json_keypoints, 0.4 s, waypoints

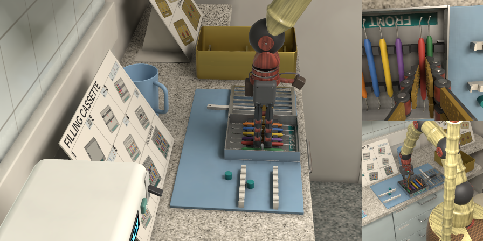R 598 -175 50, 0 0 -100, 26 97 0, 9. Camera 934 1060 884, -9 -85 -52, -99 13 -4
{"arm": {"points": [597.6, -174.7, 170.2, 594.3, -188.8, 50.2, 601.7, -160.7, 50.2]}}

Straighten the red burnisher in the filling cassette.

{"arm": {"points": [594.2, -185.4, 172.7, 591.3, -198.1, 52.7, 598.1, -172.8, 52.7]}}
